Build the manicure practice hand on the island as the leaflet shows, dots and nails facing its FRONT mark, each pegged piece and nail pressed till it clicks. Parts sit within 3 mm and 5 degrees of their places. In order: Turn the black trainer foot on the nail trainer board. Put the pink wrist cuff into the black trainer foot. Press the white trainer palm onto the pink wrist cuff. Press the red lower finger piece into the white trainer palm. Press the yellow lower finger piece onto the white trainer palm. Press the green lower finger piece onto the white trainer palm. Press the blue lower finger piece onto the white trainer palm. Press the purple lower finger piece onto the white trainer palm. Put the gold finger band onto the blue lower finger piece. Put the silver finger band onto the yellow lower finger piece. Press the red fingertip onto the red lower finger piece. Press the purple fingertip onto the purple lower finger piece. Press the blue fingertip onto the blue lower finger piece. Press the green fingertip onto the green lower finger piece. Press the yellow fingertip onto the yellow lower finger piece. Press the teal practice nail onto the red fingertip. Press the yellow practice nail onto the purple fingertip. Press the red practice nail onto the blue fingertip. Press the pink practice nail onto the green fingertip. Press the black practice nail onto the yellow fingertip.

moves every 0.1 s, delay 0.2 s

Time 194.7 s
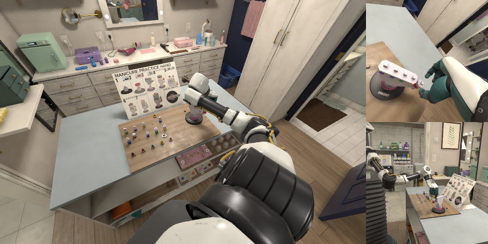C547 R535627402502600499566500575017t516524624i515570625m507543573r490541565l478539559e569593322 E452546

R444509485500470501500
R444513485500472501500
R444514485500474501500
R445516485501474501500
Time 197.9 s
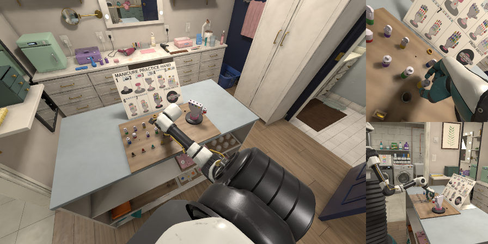C547 R475658387500600500453500588013t516527624i515568625m507543574r490540566l479539560e535625303 E452546

Rt499503500i500496500
Rt500503500i500496500
Rt500503500i500496500
Rt501500500i500499500
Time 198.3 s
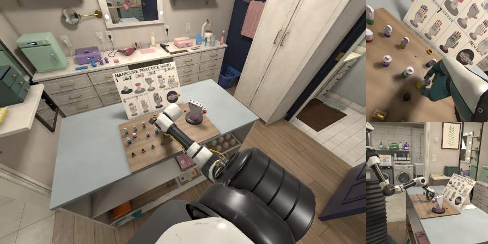C547 R475658387500600500453500588008t515530624i515564625m507543574r490540566l479539560e535625303 E452546

Rt501510497i502490497m500500499r500500499l500500499
Rt502521492i503480492m500500497r500500497l501500497
Rt503528488i505473488
Ri505474488m500500497r500500497l501501497
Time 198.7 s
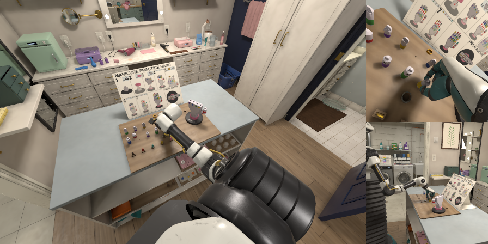C547 R475658387500600500453500588006t515531624i516561625m507543573r490540566l478539560e535625303 E452546

Rt502527489i505473488m500500497r500500497l501500497
R500495499m500500497l500500498
R500489499m500500497r500500497l500500498
R501479499500502500500
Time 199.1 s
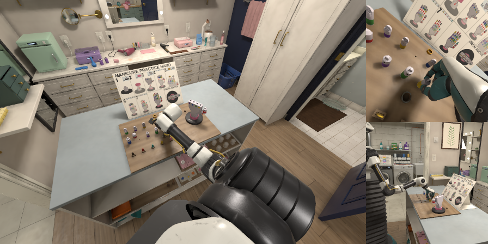C547 R476658387500600500453500588003t516534623i516561625m507543570r490540562l479540556e535625303 E452546

R503469500500506500500m500500497r500501497l500501498
R510461503500511500500
R522457508500517500500t503527489m500500497l500501498
R534458512500521500500m500501498r499501498
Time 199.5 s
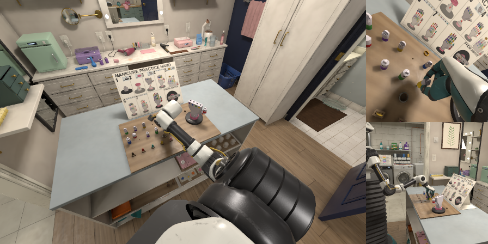C547 R476651387500600500456500590003t515534624i516560625m507544566r490540559l479540554e535624305 E452546

R540460515500523500500
R543463516500523500500
R545464516500522500500t504526489m500501499r500502499l500501499
R546467516500521499500
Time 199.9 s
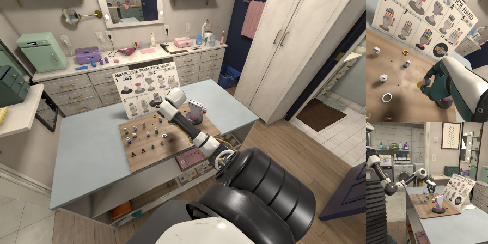C547 R488636392500600500481500598003t515534624i516560625m507544563r490541556l478541552e543617312 E452546

R547469517500521499500
R548472517500522499500
R549474518500525500500
R549481518500528500500
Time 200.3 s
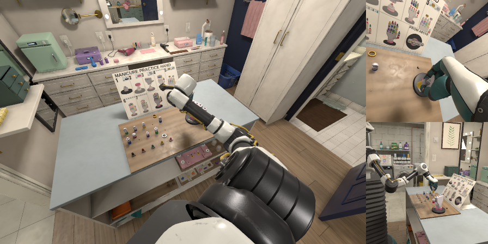C547 R505623399500600500510500599004t515534624i516560625m507545562r490543556l478542551e557604320 E452546

R546489517500528500500
R535500512500524499500
R519509506500516499500
R506512501500509500500
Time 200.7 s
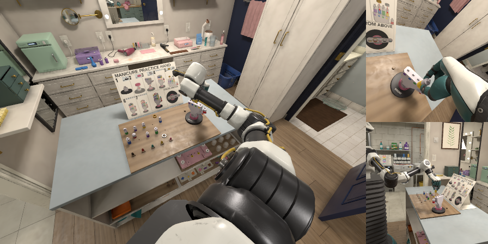C547 R524616406499600500545500589004t515534624i516560625m507545562r490543556l478542551e566591325 E452546

R500507499
hold
hold
hold
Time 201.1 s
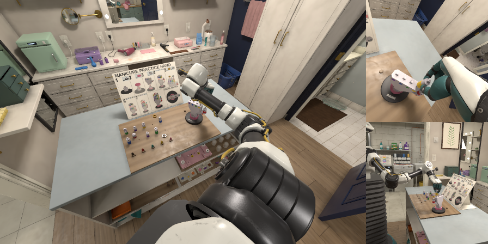C547 R530620408500600500558500581004t515534624i516560625m507545562r490543556l478542551e564594325 E452546

hold
R499501498501495498500
R498504498502491496500
R499506498502493497500
R499506498
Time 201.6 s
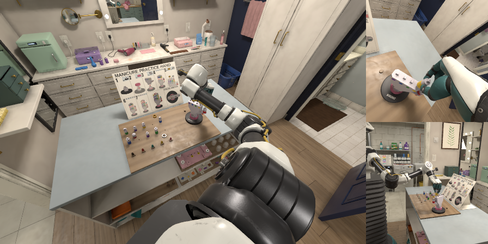C547 R530620408500600501557499582004t515534624i516560625m507545562r490543556l478542551e564594325 E452546

hold
R499501499
hold
hold
